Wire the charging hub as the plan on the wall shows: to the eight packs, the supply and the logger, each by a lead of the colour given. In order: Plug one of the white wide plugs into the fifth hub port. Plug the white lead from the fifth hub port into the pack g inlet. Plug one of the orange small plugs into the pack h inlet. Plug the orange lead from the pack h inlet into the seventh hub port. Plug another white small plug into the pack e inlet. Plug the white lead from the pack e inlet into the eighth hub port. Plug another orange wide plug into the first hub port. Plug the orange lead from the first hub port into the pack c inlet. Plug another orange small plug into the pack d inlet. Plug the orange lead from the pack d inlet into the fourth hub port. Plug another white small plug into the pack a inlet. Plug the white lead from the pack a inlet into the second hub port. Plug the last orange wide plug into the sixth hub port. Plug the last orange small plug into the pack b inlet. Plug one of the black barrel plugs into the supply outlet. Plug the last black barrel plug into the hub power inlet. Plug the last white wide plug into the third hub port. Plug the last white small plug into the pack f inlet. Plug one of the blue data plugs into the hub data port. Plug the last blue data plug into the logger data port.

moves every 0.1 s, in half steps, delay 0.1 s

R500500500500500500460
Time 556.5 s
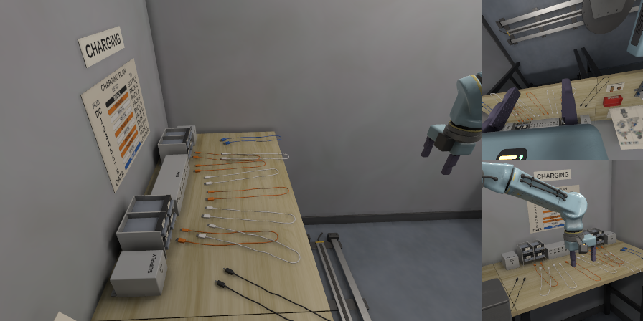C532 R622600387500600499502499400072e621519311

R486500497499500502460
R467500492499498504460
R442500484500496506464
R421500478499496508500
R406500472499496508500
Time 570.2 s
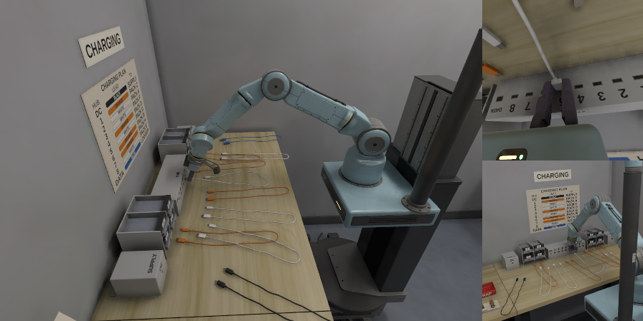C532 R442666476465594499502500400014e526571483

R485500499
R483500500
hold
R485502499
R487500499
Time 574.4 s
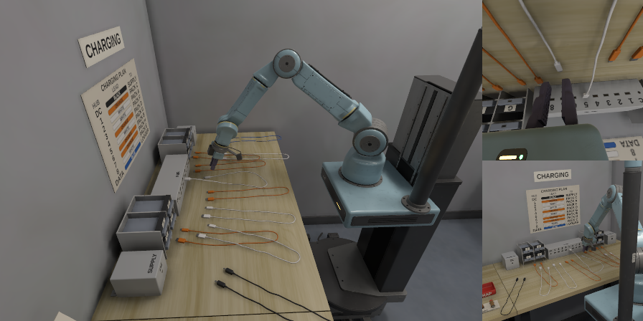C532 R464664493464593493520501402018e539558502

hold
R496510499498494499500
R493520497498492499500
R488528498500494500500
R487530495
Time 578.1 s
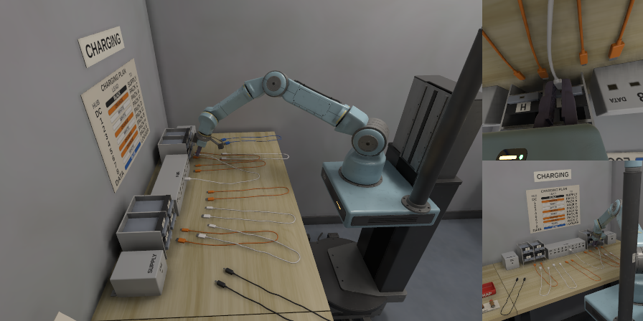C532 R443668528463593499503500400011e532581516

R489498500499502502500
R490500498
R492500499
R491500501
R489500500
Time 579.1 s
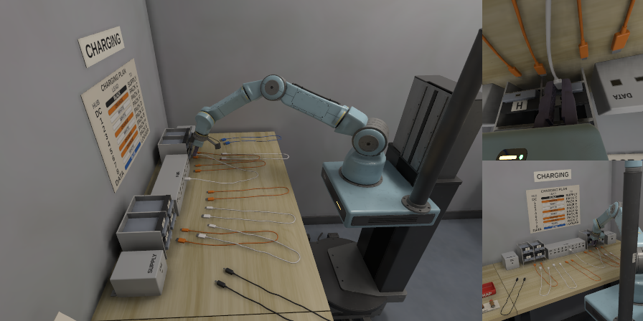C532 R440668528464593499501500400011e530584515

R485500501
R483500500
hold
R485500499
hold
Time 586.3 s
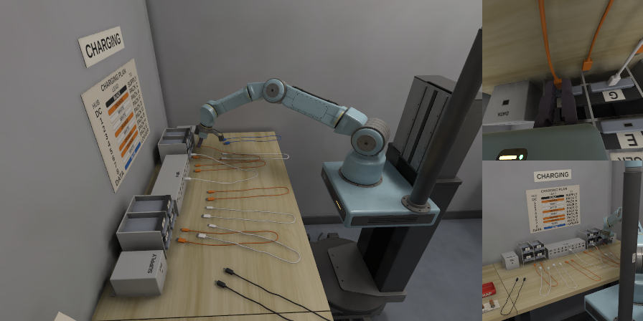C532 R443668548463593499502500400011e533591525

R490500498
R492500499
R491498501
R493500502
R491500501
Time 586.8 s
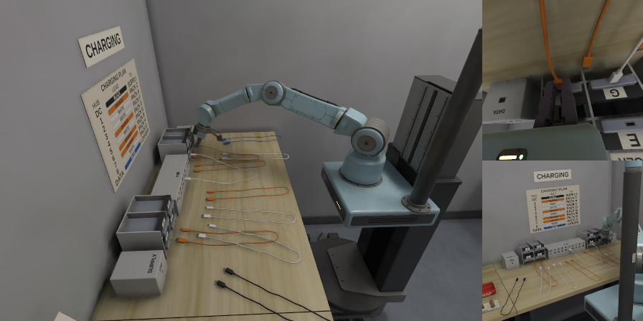C532 R440668548463593499502500400011e532593524

R489500500
R487500499
R487500499
R485500499
R485500501
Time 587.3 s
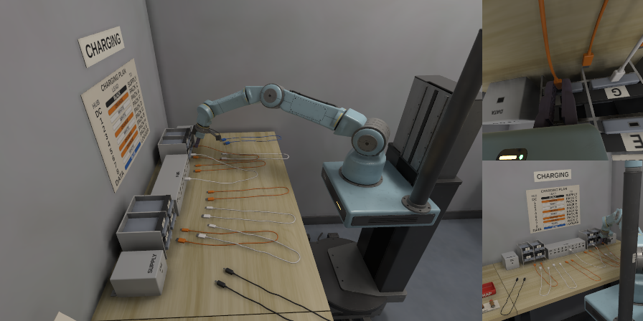C532 R439667548464593499502500400011e530596523

R485500501
R487500499
R485500499
R485500501
R497502501501500503500
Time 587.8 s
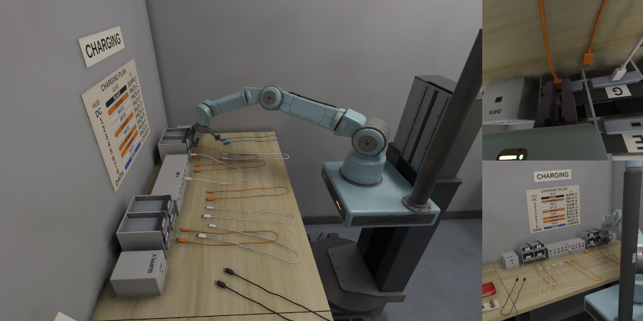C532 R438667548465594499502500400011e530597522

hold
hold
hold
hold
hold
R498500499501498503500
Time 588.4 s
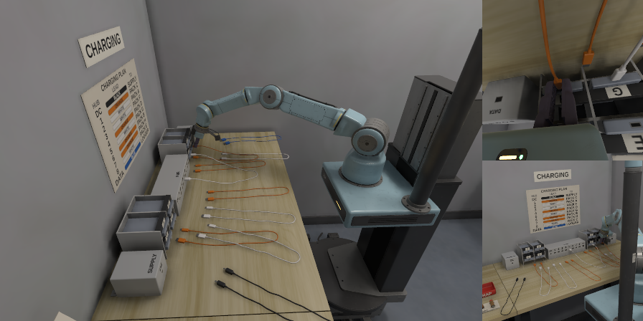C532 R438668548464593499502500400011e530596522

hold
R500500500499500502500
hold
hold
hold
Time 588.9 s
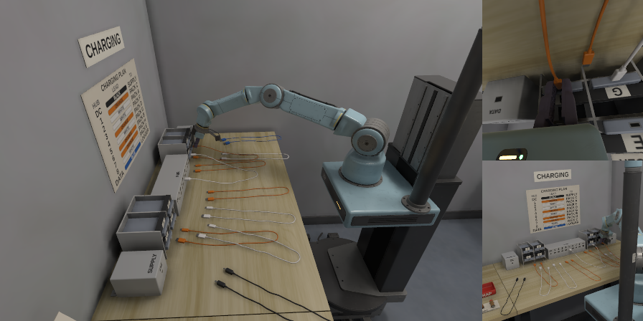C532 R438668548462593499503500400011e531595523

hold
R502500501
hold
hold
R501500498500500500510
R501500496500500500504
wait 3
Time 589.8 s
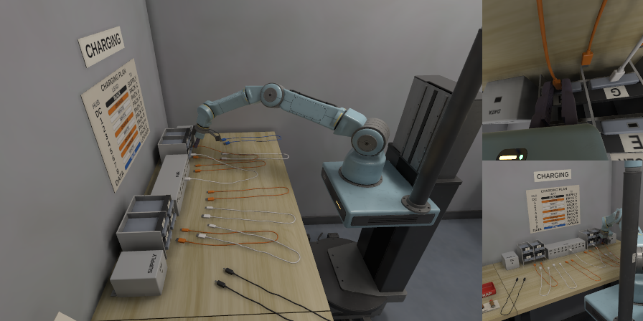C532 R439668548462593499502500400015e531595523

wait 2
R506484500
R514468497500500500508
R519466484500504500500
R520478465499510497500
R520490448499514497500
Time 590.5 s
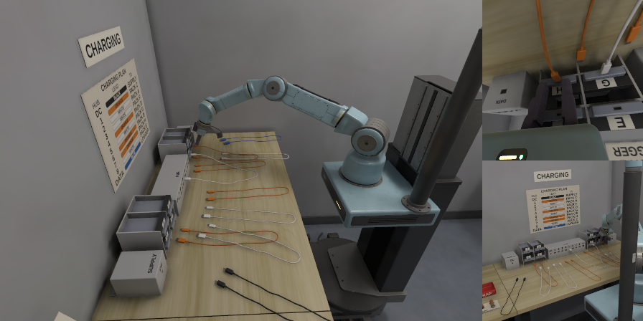C532 R442662545463593500500500400023e533587523

R520496441500514500500
R513508456500510500500
R504514474500506500500
R498512489
R500502496500502500500
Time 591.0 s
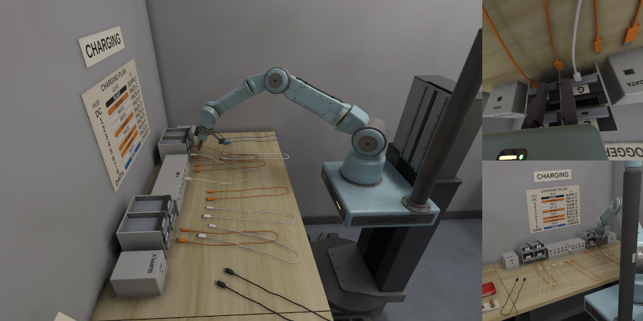C532 R445663534463593504491500400023e533577516

hold
hold
R493512502
R489526502499498497500
R487534501
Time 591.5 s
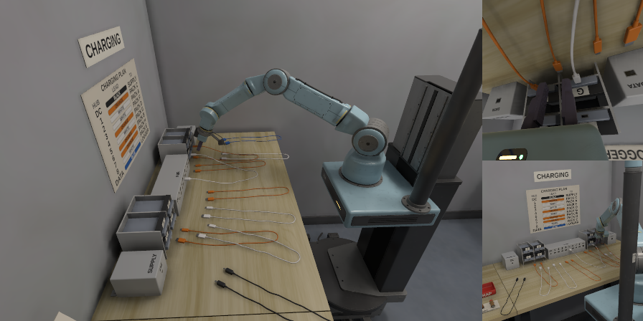C532 R444666534464593503490500400023e532580516

R487532501500500500500
R487532501
R487532501
R489532502
R490528503
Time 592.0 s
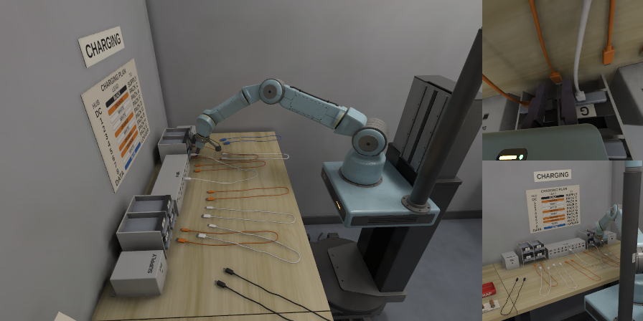C532 R440675534464593503490500400023e528589516

R494516504
hold
R499500502
R499500502500500500477
hold
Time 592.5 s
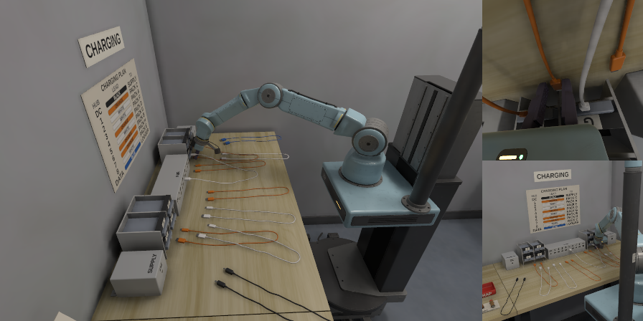C532 R439677535464593503490500400022e528592516

hold
hold
hold
hold
hold
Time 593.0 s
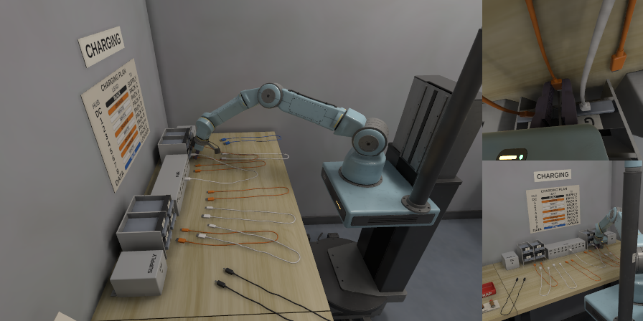C532 R439677535464593503490500400014e528592516

hold
R511484498
R525466497
R531444497
R532434495
R529434475500498500500
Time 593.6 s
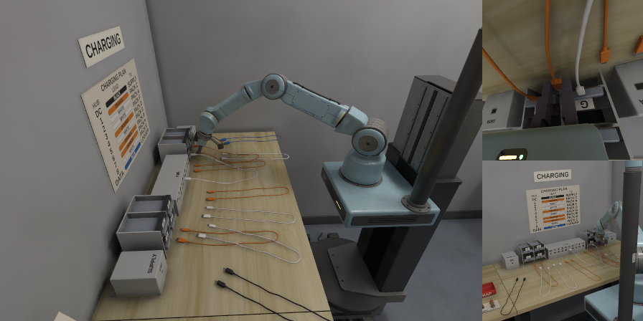C532 R445666534464593504490500400014e533578516

R524450447500496500500
R512474419500494500500
R504492401500492500500
R501500396500492500500
R501500396500492500500
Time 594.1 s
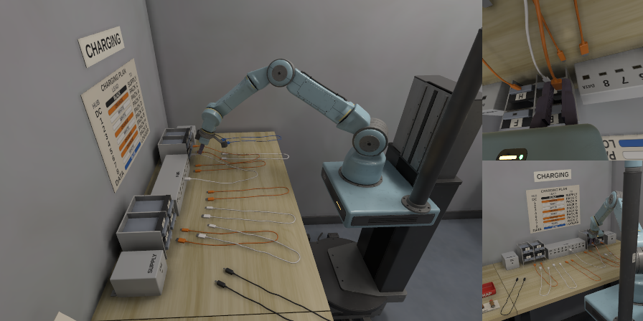C532 R449659512463593502496500400014e534566504

R503500398500492500500
R500504406500492500500
R492516431500494500500
R483528461
R479534483
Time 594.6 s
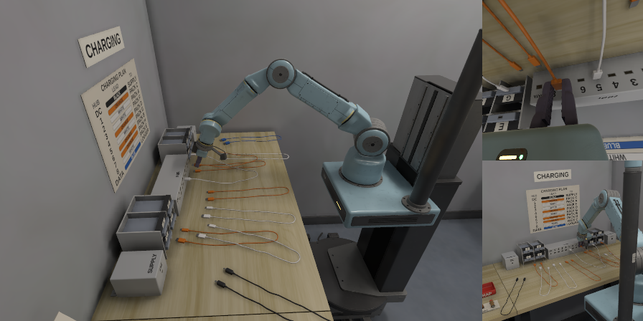C532 R447662492463593500501500400014e531565492

R481532493
R489520500
hold
hold
hold
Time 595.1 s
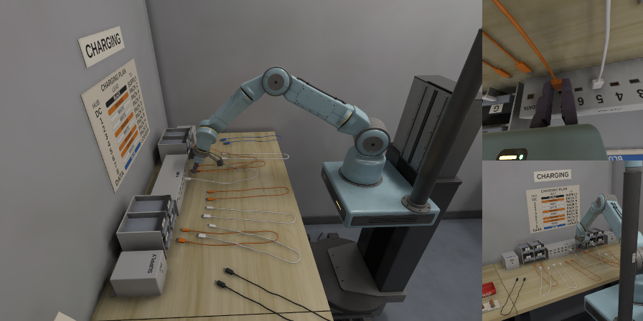C532 R445667491463593500501500400014e528570491

hold
R496500500500498500500
R490500503
R489500502
R492498499
R490498498
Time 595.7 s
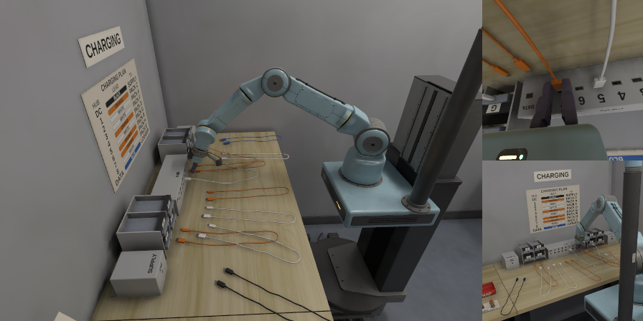C532 R443667491463593499502500400014e527571492

R489500500
R489502500
R489500500
R487500499
R485500501
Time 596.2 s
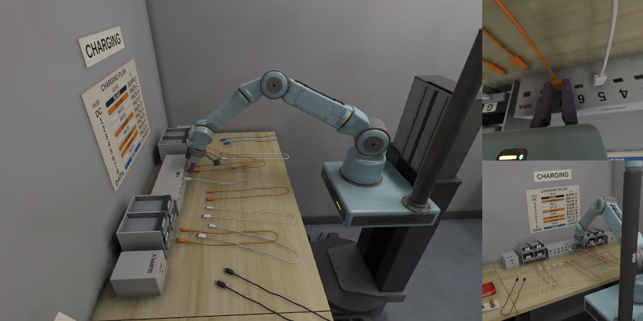C532 R441667491464593499502500400014e526573492

R483500500
R483500500
R487500499
R487500499
R485500501
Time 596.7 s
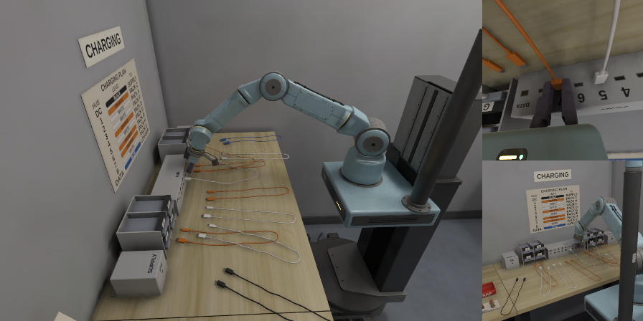C532 R440667491464593499502500400014e525575491

R483500500
R498502499500500500500
R498502499501500503500
hold
hold
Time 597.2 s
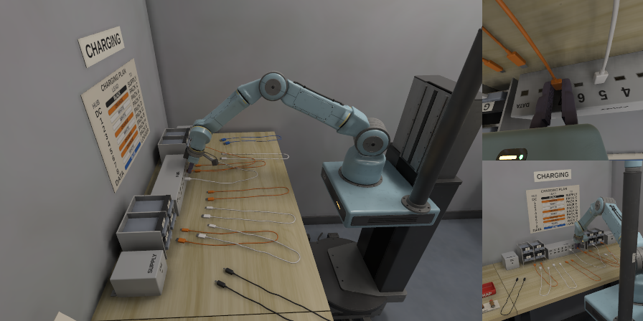C532 R440667491464593500502500400014e526574491

hold
hold
R498500499499498502500
R500500500
hold
hold
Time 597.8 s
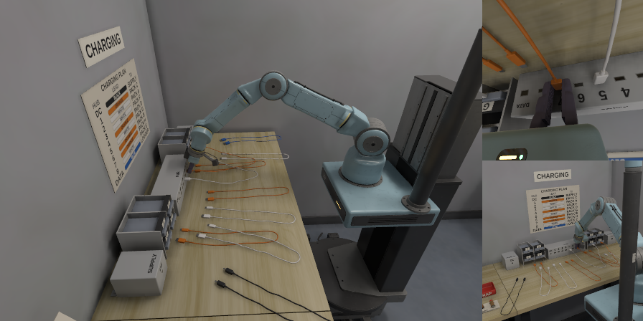C532 R440667491463593499503500400014e526574491

hold
R502500501
hold
hold
R501500498500500500510
R501500496500500500504
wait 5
R506482500
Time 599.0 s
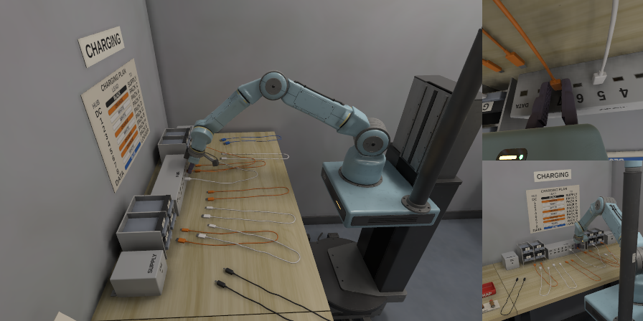C532 R440667491463593499503500400018e526574491

R517466496
R528468478500502500500
R534480455500504500500
R541490432500506500500
R550496420500508500500
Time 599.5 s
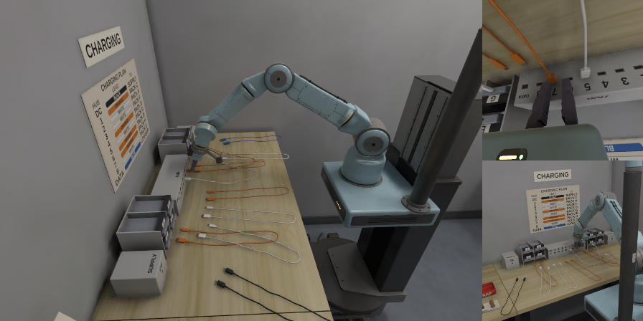C532 R446660484463593500501500400018e531563484

R553500413500508500500
R553500413500508500500
R553500413501508498500
R553500413501508498500
R550500414500508500500
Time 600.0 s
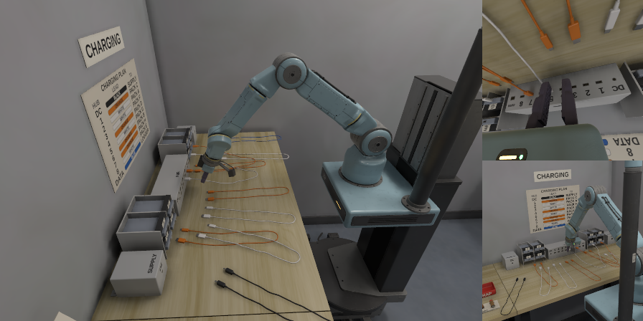C532 R459660463463593503493500400018e535555466

R547504415500506500500
R533520431500506500500
R517538451
R501544475501502498500
R492536493
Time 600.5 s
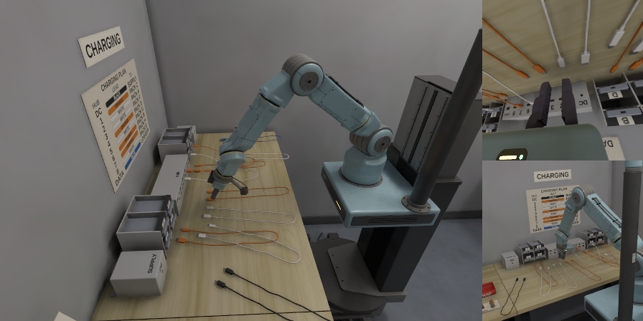C532 R470664443463593505488500401018e540554446

R492522499
hold
hold
hold
R495514502
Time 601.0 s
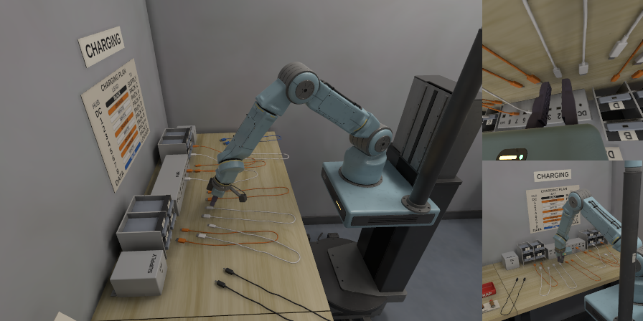C532 R468669442464593506487501401018e537558444

R488530504499500502500
R485536505
R488528504
R492516503
R499508504
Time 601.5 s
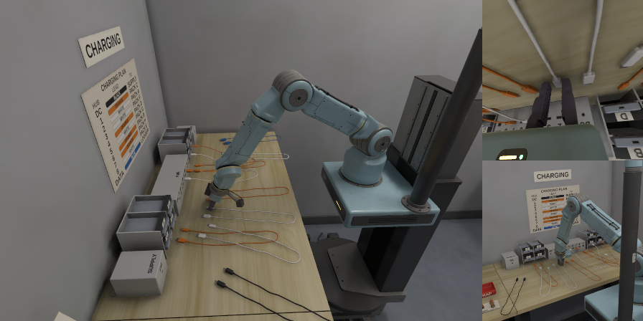C532 R465676443463593505487500401018e534564444

R501502503
hold
R500500500500500500482
hold
hold
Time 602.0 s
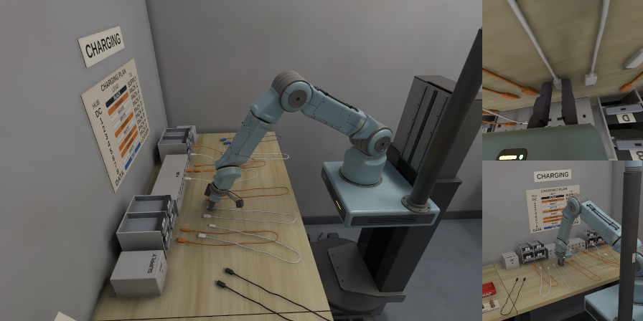C532 R465677443463593505487500401012e533564444

hold
hold
hold
hold
hold
R509480499
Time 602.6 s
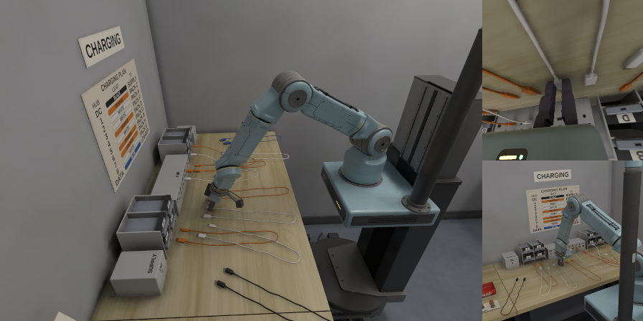C532 R465677443463593505487500401011e533564444

R518456498
R527434497
R531422497
R533416498
R528422506
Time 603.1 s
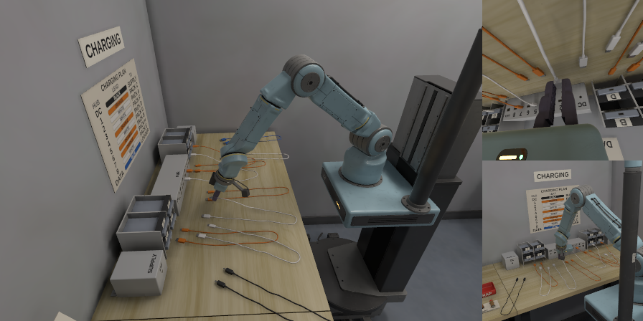C532 R472659442463593505487500401011e544550446

R507448543501498498500
R485474580501496498500
R470492600500494500500
R470498602500494500500
R469500604500496500500
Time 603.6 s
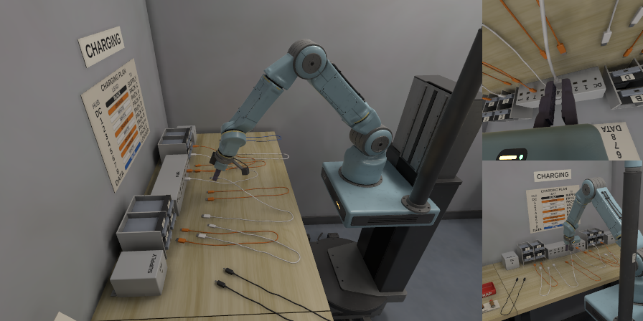C532 R469652462463593504491501400011e544545464

R468500606500496500500
R470500602500494500500
R468500606
R469500604500496500500
R469500604500494500500
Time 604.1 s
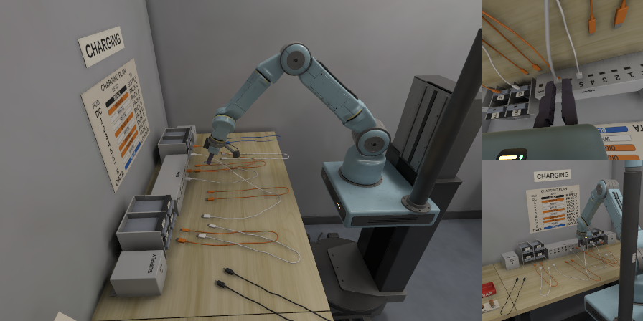C532 R461652491463593502495501400011e541551488

R469500604
R469502604500496500500
R470500602500494500500e499542581
R470500602500494500500
R468502584
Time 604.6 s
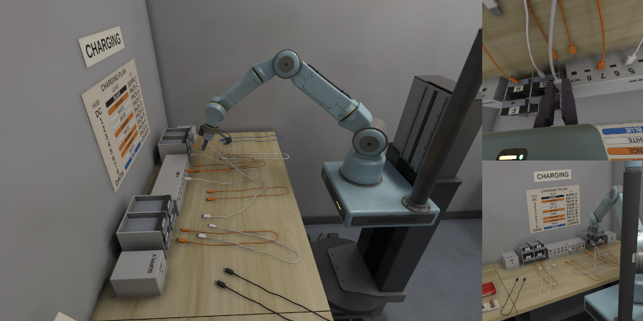C532 R453652516464593500500500400011e540559505

R463504563500498500500
R462504537
R465504512
R478502500
R492502499
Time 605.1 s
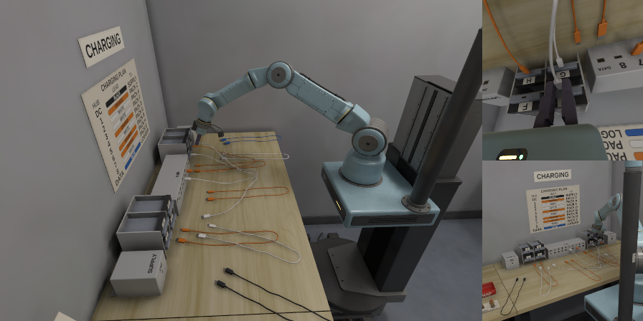C532 R444653528464593499502500400011e535571513

hold
hold
hold
R496500500499498502500
R491500501
R489500500
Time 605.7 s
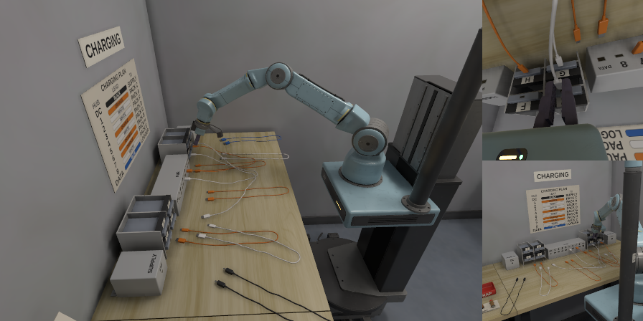C532 R443653528463593499503500400011e534573514

R490500498
R490500498
R491500501
R492500499
R490500498
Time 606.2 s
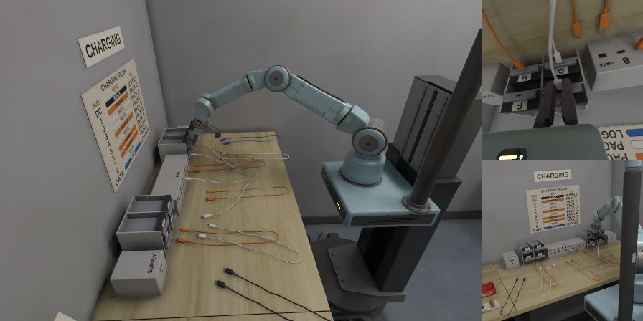C532 R440653528463593499503500400011e533575513

R487500499
R485500499
R485502499
R485502499
R487500499
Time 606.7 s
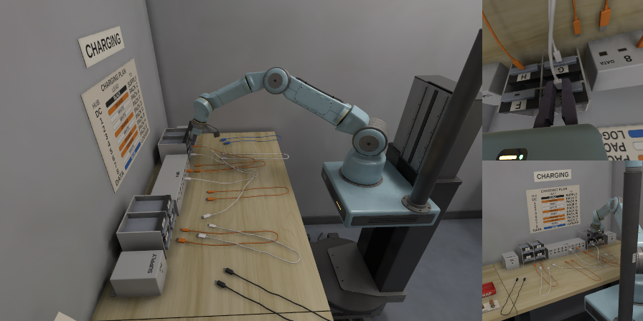C532 R439653528464593499502500400011e532577512

R487500499
R485502499
R484502498
R498502499500500500500
R498502499501500503500
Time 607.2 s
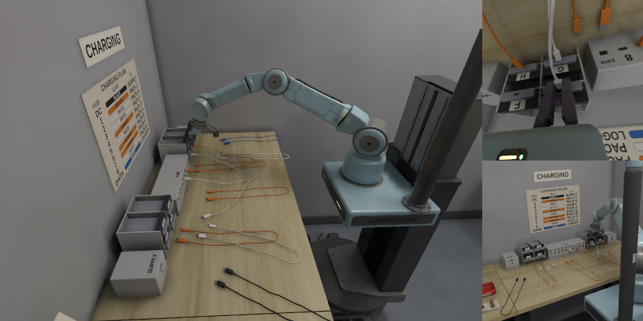C532 R439653528465594499502500400011e531577512

hold
hold
hold
hold
R498500499499498502500
hold
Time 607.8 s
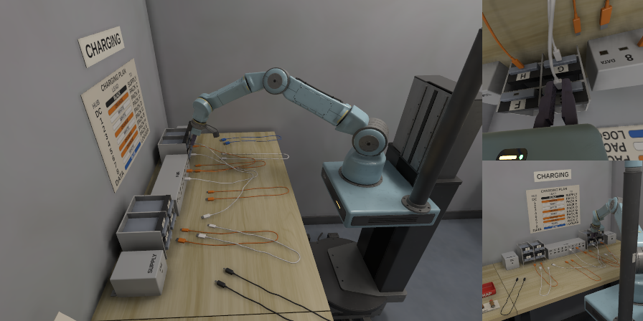C532 R439653528464593499502500400011e532576512

hold
R501500498
R503500499500500500500
hold
hold
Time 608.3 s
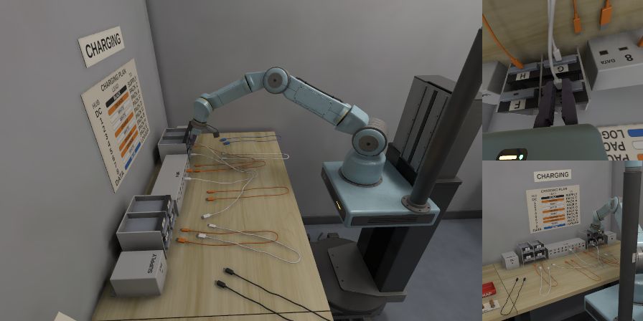C532 R439653528463593499503500400011e532576513

R503500497500500500510
R503500497500500500504
hold
hold
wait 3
R507482498
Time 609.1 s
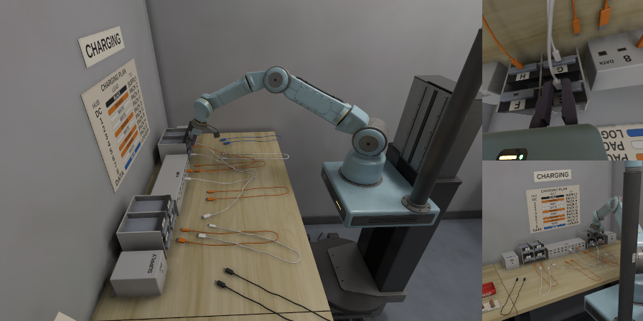C532 R439653527463593499503500400015e533575512

R515466493500500500508
R523468473500496500500
R527482446501494498500
R532492422500492500500
R536496407500490500500
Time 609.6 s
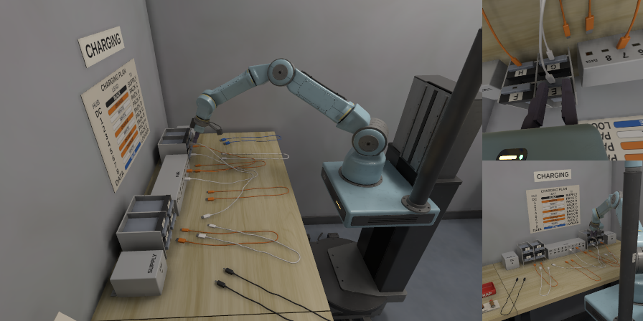C532 R444647521463593498505500400023e536567510

R538500401498488499500
R535500402498488499500
R536500405501488498500
R535500402501488498500
R537500398500488500500
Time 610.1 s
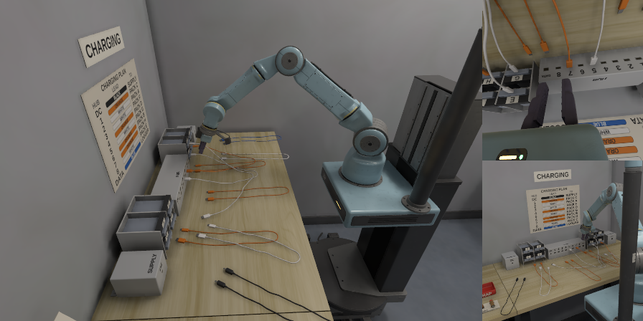C532 R455647492464593494517500401023e541553496

R537500403500488500500
R537500403500488500500
R536500400500488500500
R538500401498490499500
R537500403499490497500
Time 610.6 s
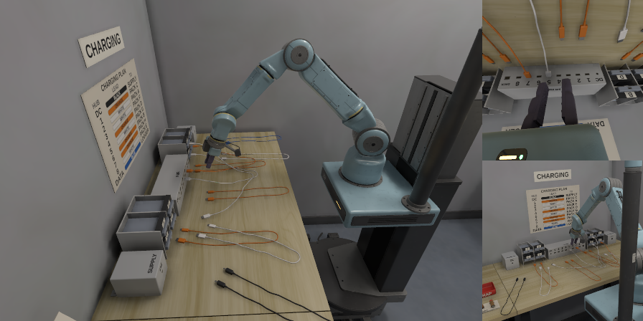C532 R465647465464593490527500404023e544546481

R537502403501488498500
R535504404500488500500
R524518415500490500500
R512536430500492500500
R496550449
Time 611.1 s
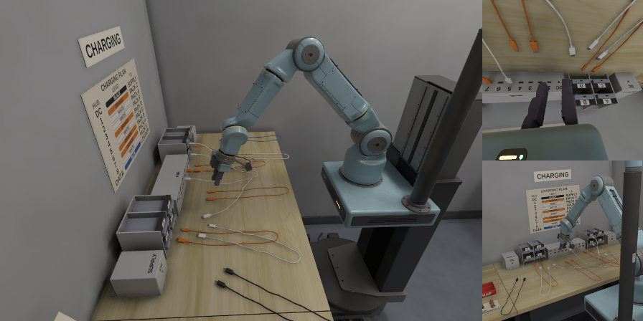C532 R473648442466593487536500407023e545544469

R486558469500498500500
R481562482
R478562490
R479554492
R483542494
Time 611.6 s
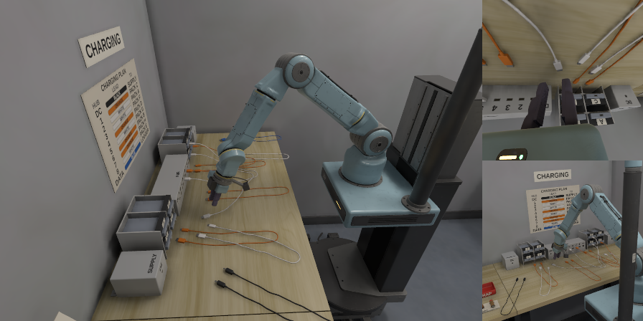C532 R470664433467593486538500408023e536555460

R493522497
hold
hold
hold
R494514498
